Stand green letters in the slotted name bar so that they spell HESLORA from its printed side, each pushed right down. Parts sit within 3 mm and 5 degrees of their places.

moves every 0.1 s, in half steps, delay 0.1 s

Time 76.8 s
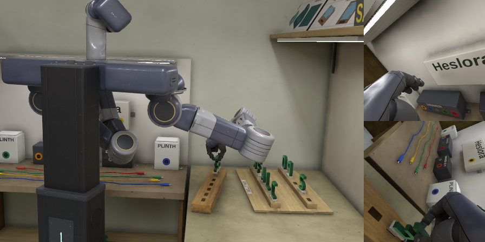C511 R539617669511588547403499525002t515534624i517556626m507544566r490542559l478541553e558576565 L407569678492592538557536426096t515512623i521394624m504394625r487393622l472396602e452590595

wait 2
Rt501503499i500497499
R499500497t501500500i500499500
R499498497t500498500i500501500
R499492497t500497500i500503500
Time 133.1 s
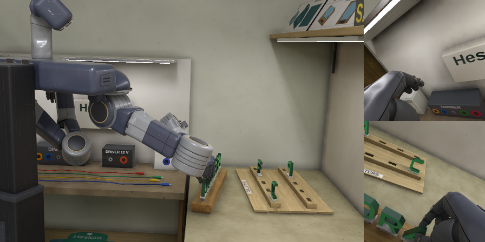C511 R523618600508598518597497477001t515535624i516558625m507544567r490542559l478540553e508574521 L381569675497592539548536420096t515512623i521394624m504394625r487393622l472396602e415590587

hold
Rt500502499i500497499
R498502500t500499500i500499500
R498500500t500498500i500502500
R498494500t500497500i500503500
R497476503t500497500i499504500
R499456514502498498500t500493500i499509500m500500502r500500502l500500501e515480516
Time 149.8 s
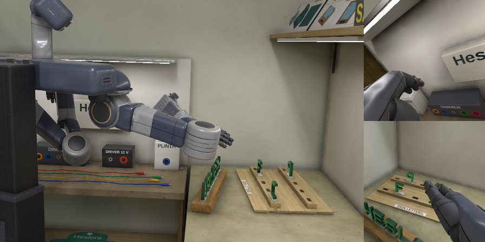C511 R519589628509585552599489502030t556604574i527644596m504654602r482645597l460623585e517562531 L381569675497592539548536420096t515512623i521394624m504394625r487393622l472396602e415590587

R475484513
R491496504500500500500
hold
hold
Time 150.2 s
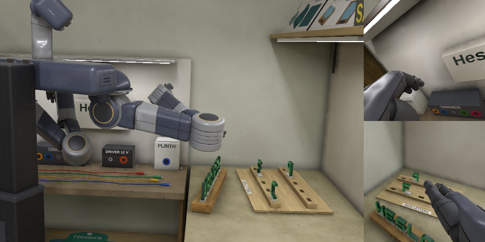C511 R515586631506585552600491503030t556604574i527644596m504654602r482645597l460623585e518561535 L381569675497592539548536420096t515512623i521394624m504394625r487393622l472396602e415590587

hold
hold
hold
hold
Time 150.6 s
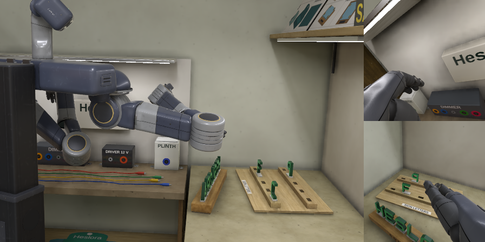C511 R515586631506585552600491503030t556604574i527644596m504654602r482645597l460623585e518561535 L381569675497592539548536420096t515512623i521394624m504394625r487393622l472396602e415590587

hold
hold
hold
hold
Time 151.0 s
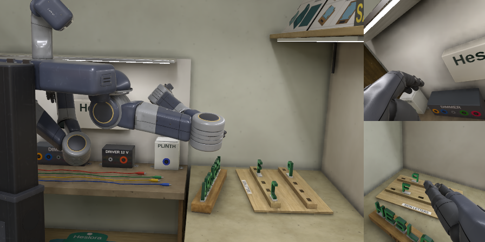C511 R515586631506585552600491503030t556604574i527644596m504654602r482645597l460623585e518561535 L381569675497592539548536420096t515512623i521394624m504394625r487393622l472396602e415590587

done
